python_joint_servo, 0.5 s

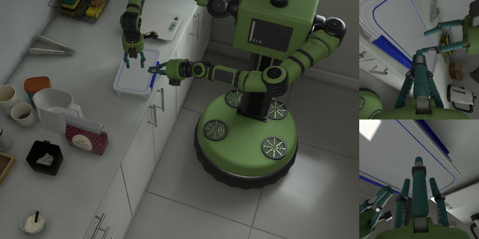R joints 43 112 -52 115 -78 78 -164, 293 -492 84, 0 0 -100, -14 -99 0, 54. L joints 84 -23 -104 75 -130 14 -50, 316 -410 94, 0 -91 -40, 0 -40 91, 2. Torso joints 626. Camera 1379 86 1500, -52 -18 -83, -34 94 1
right.servo_j([0.759, 1.958, -0.903, 2.014, -1.362, 1.361, -2.871])
right.gripper.move(0.054)
left.servo_j([1.466, -0.402, -1.820, 1.317, -2.264, 0.246, -0.867])
left.gripper.move(0.002)
torso.move(0.626)

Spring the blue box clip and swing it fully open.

right.servo_j([0.750, 1.946, -0.918, 2.008, -1.373, 1.348, -2.870])
left.servo_j([1.406, -0.324, -1.788, 1.418, -2.349, 0.301, -0.863])
left.gripper.move(0.000)
